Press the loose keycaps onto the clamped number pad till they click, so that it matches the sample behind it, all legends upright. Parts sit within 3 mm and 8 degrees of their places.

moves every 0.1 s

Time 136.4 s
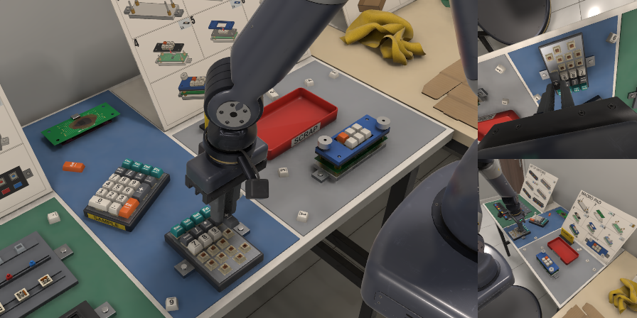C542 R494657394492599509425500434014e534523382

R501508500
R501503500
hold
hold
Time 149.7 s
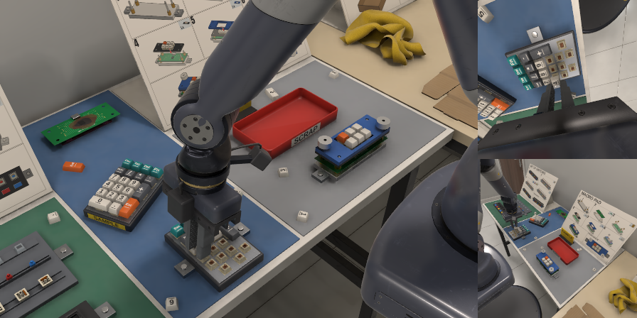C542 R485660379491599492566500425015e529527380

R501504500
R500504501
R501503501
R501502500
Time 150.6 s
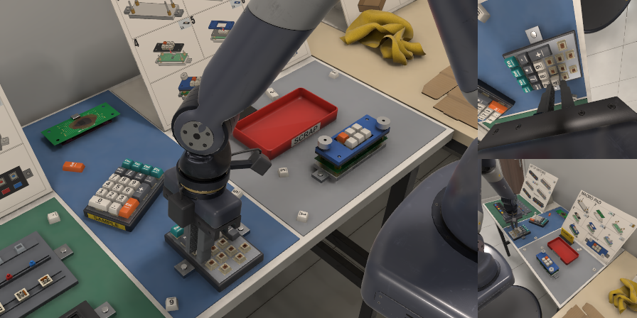C542 R485662379491599492566500425018e527528380

hold
hold
R500499501500500499500
R501495500502500495500
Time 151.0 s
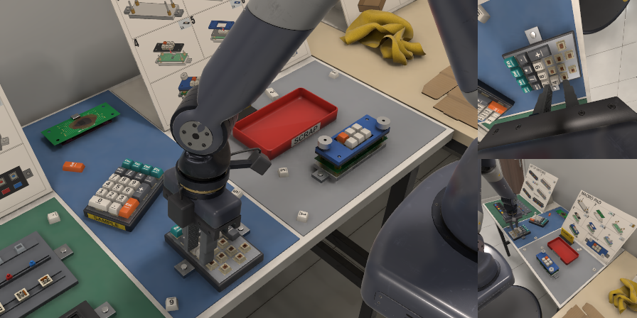C542 R485661379493599493566499425025e527528380

R506493499503500493500
R513496497504500493500
R515502497503500495500
R508507498501500497500
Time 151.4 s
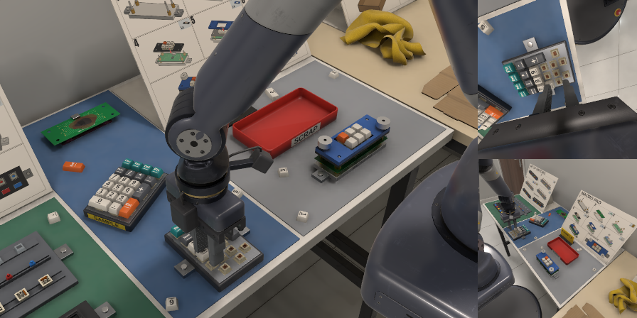C542 R489661378502600497566497425025e527528377

R503509500
R501509501
R501510501
hold
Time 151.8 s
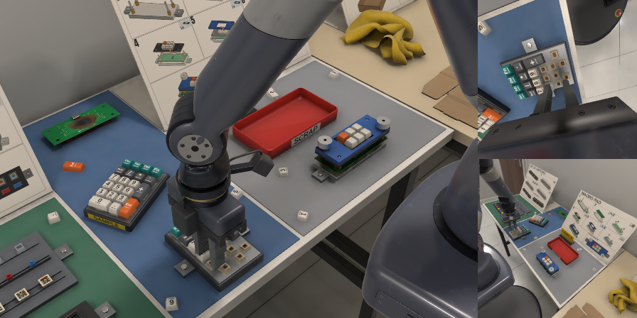C542 R489662378502600498566497425024e526528377

hold
R501503500499500499504
R502496501
R501494505499499500500
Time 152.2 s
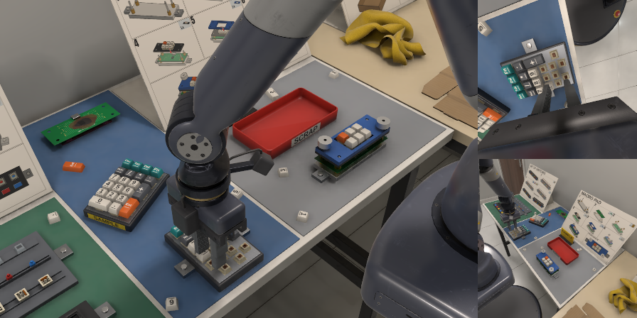C542 R489661378502600497566497425028e527528377

R503493510499498501500
R506492523499495502500
R509490537498491503500
R512491550497488504500
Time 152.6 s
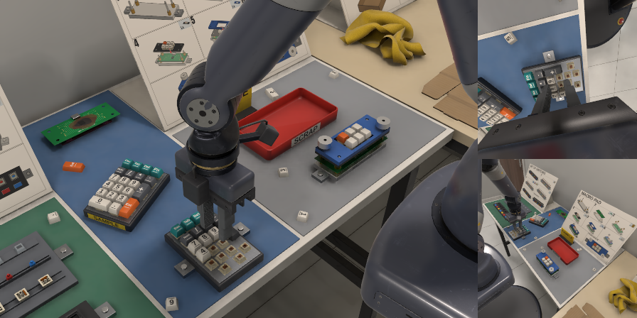C542 R492657390499600495574497432028e531525383

R514495557497487505500
R513501555498488504500
R512506548498489503500
R508511533498492503500
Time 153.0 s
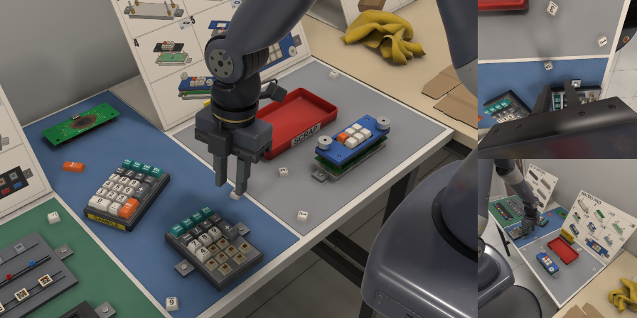C542 R497659413494599490584499446028e535526398

R506515521499495502500
R503511509
R501506503
hold
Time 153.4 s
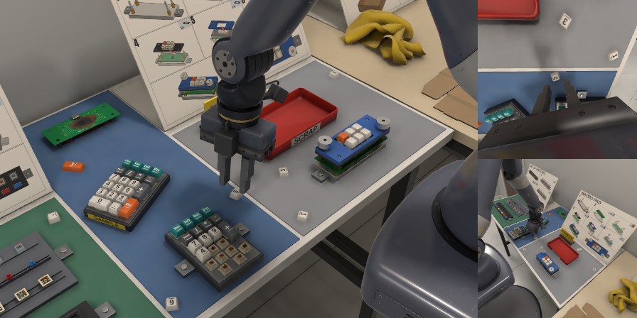C542 R498663416494599489586500448028e533529404

hold
R501500500
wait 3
R500504500500500500497
R500508499
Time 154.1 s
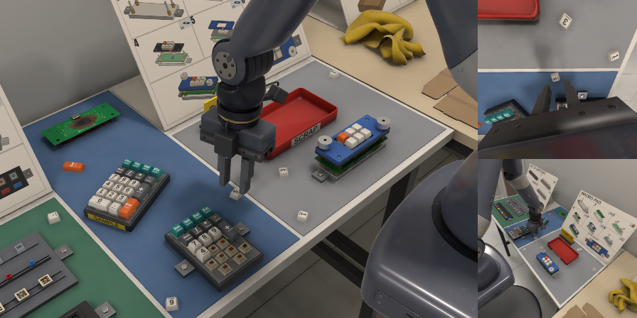C542 R498664416494599490586500448025e533530404

R500511499500501500497
R500510500
R500507500500500500497
R500503500
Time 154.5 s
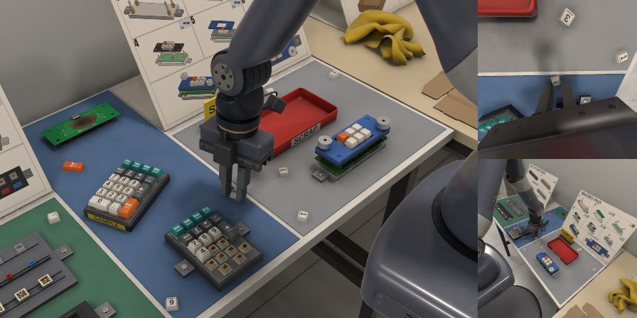C542 R497668416494599490585500448019e530533405

R501501500500500500497
hold
R501500500500500501497
R501500499
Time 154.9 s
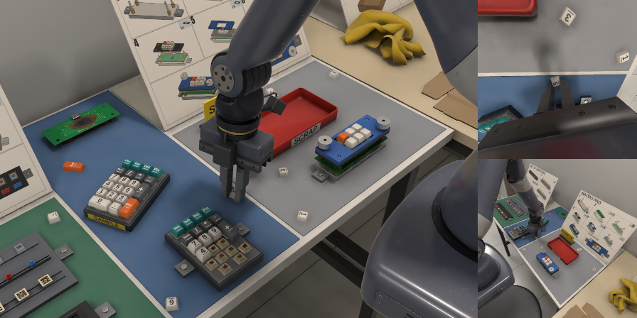C542 R497669416493599490585500448015e530533406

R501500499500500500500
R501500500
hold
hold
hold
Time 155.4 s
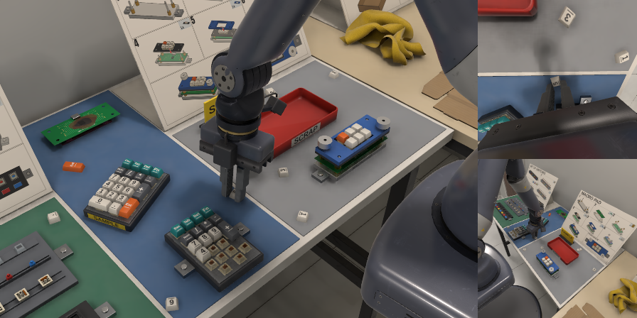C542 R497669416494599490585500448015e530533406

R501497500500500500496
R501494499
R500485497500501500500
R498478492500502500500
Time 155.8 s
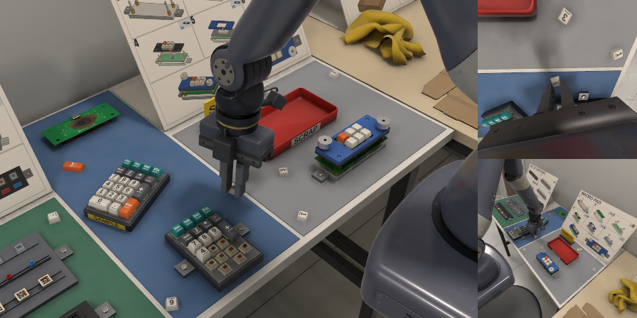C542 R497664415494599490585500447015e531531404

R495475480500505500500
R491477467500508500500
R488485456500511500500
R487493450500513500500
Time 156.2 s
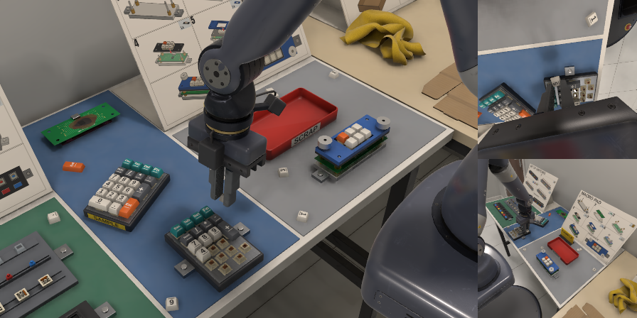C542 R493656400493599491577500436015e535524393

R488497452499512501500
R490499459499510501500
R493501472499507500505
R495502483499505500500
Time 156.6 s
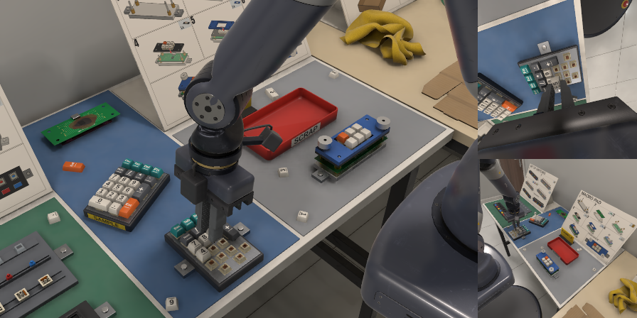C542 R488656384491599492567500426015e533524383

R498505492
R501507498
R501505501
R501502501
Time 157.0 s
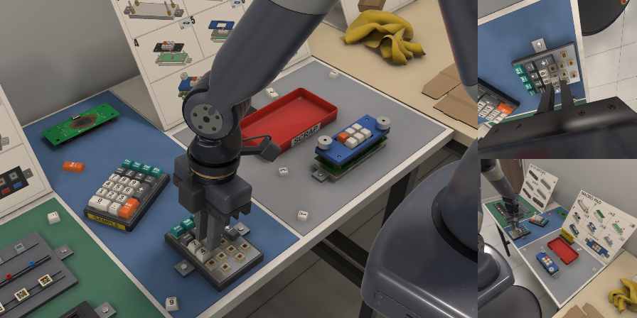C542 R488659383491599491566500425015e531525382

R501501500
hold
hold
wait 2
R501502501
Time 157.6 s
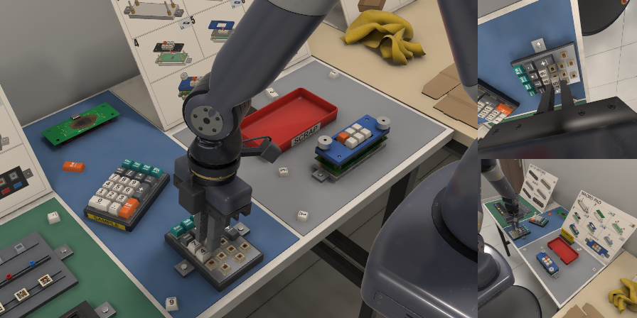C542 R488659382491599492566500425015e530525382

R502505501
R502505501
R501504501
hold
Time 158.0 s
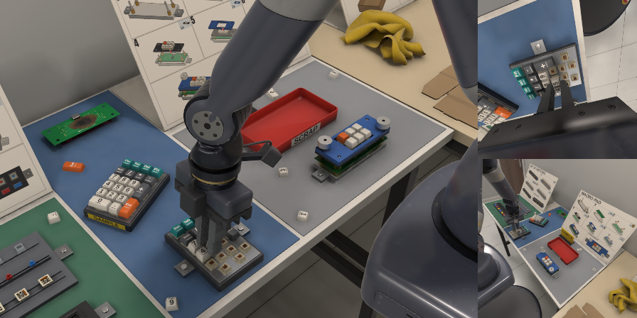C542 R488661383491599491566500425015e529527382

R501502500
R501501500
hold
hold
R501500500500500500510
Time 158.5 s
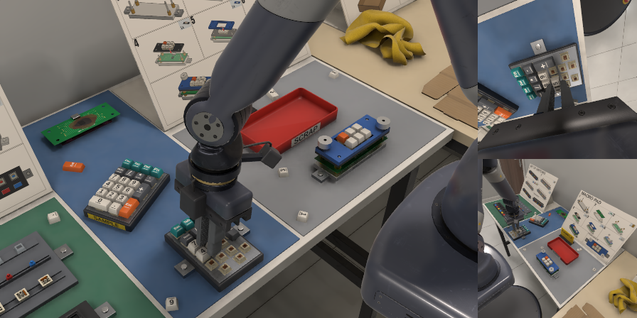C542 R488662383491599492566500425015e528527382

hold
hold
hold
R500499501501500499500
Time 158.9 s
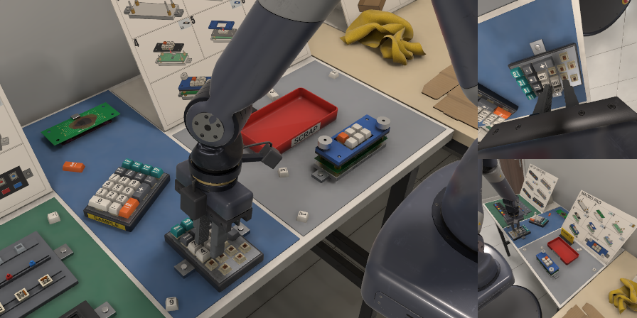C542 R488662383491599492566500425025e529527382

R501495500502499496500
R506494498504499493500
R513496496504500492500
R514501496503500494500
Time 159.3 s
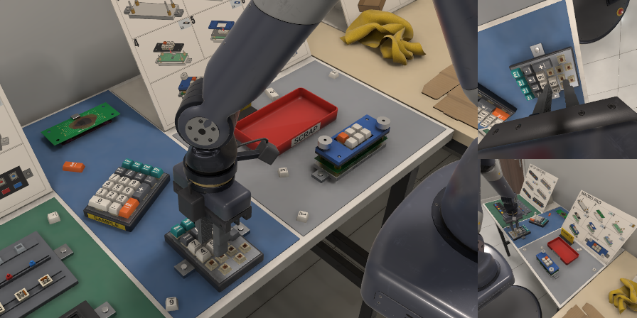C542 R491660382500600496567497426025e529526380

R508506498
R503509500
R501510501
R501510500
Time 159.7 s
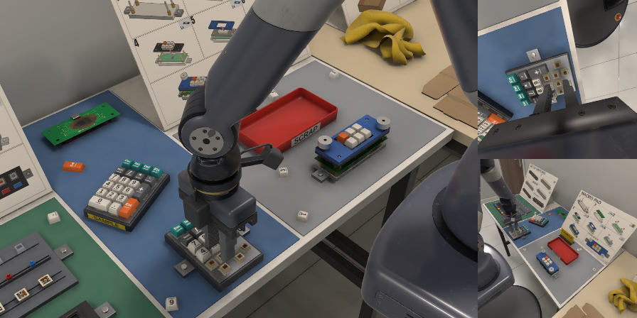C542 R493662381502600498567497426024e527527379

hold
hold
R501503500499500499504
R501497500
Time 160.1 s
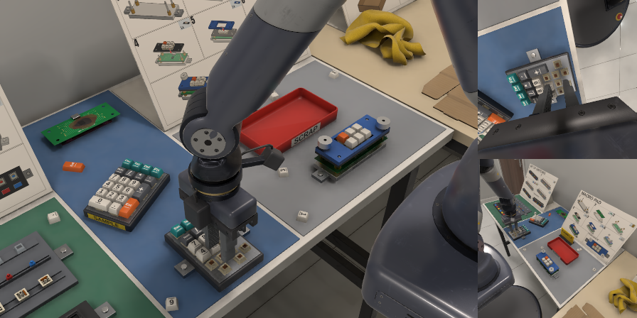C542 R493662381502600498567498426025e528527379

R499495499499502500500
R496495497499505501500
R489493489499510502500
R481491482498516503500
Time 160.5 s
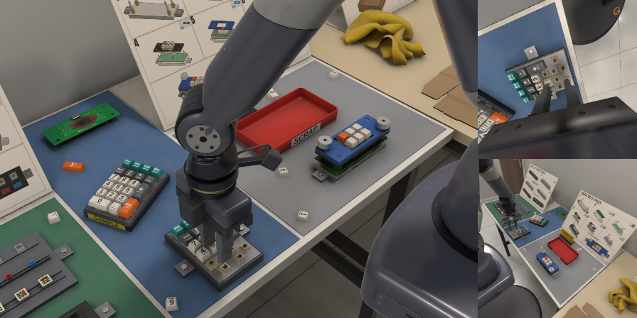C542 R490660379500600497561498421028e529526377

R475493476498522505500
R472496474499525506500
R474502475499523505500
R479507480499519505500
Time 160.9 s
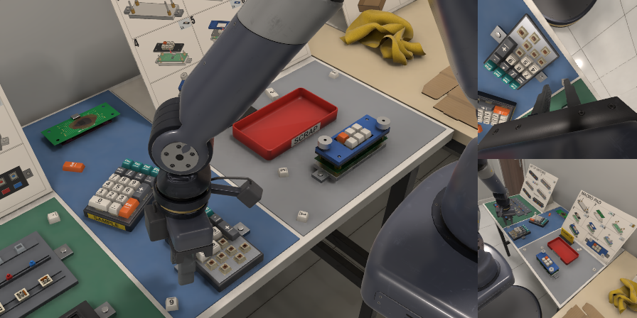C542 R478658368492600497530499405028e527528371

R486510487500514504500
R492511492500509502500
R496508496
R499504499
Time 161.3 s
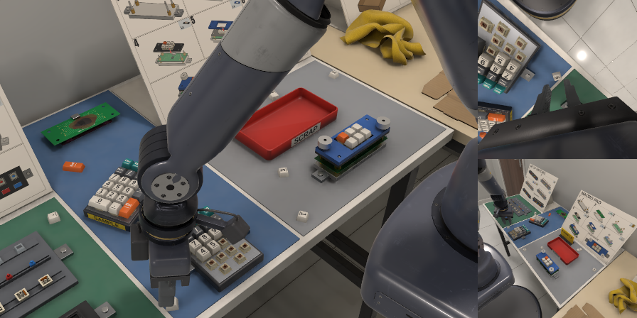C542 R474663364488599498516500401028e523532368

R501501500500500501500
R501500500
hold
hold
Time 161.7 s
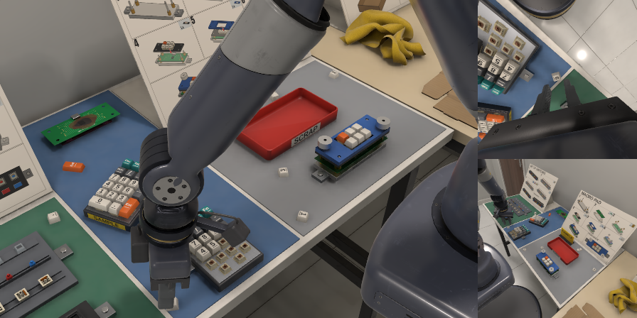C542 R474663364488599498516500401028e523532368

hold
R500504500500501500497
R500508500
R500510499500501500497
R500510499500501500500
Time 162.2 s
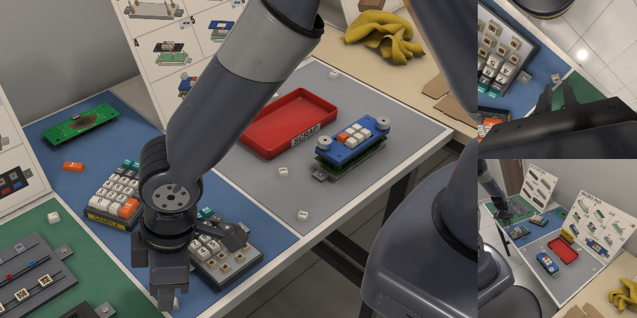C542 R473666363488599498514500401022e521534367

R500507500500501500497
R501503501
R501501501500500500497
hold
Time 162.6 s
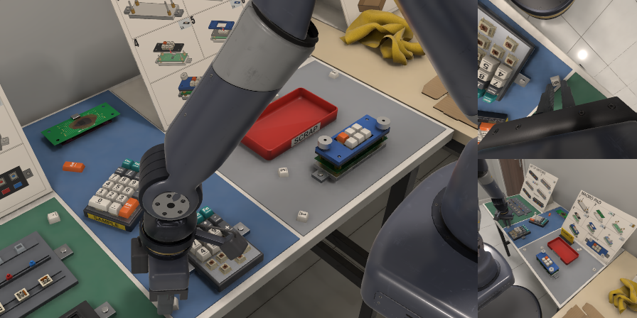C542 R473668363488599499514500401016e519536367

R501500500500500500497
hold
R501499500500500500496
R501496500
R501492500500500501505
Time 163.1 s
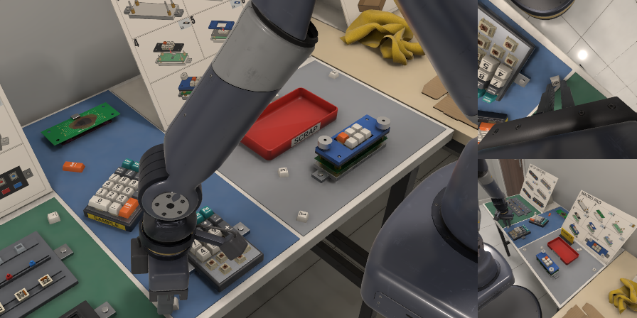C542 R473668363488599499514500401015e519535367

R502485501500502501500
R502478503499506500500
R504476507499515500500
R507478511500525500500
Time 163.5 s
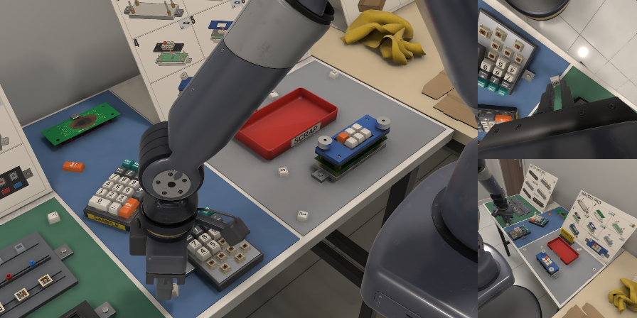C542 R474660365487599499502499400015e525530368

R510486514501534499500
R511493517500540500500
R513498518500544500500
R514499518500544500500
